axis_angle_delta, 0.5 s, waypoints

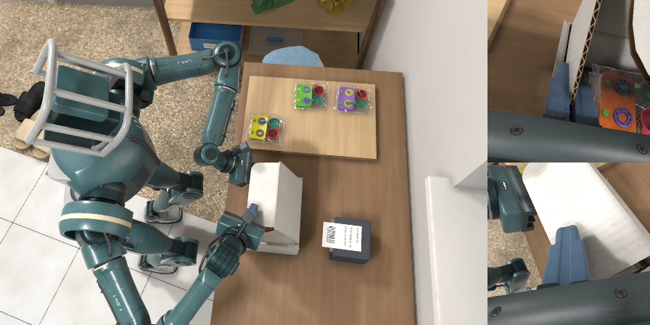R 443 -144 249, 29 77 -57, 94 -35 0, 0. L 483 0 139, 85 -5 -53, -5 -100 0, 2. Base. Camera 471 -474 1319, -5 40 -92, 100 5 -3

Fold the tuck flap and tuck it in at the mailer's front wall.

right position: 0.3 -0.1 -2.3; rotation: -0.75 0.64 0.17 0.4
left position: 0.0 0.0 -0.2; rotation: 0.27 0.96 0.04 1.6; gripper: 0.0
base: 0.0 0.0 0.0
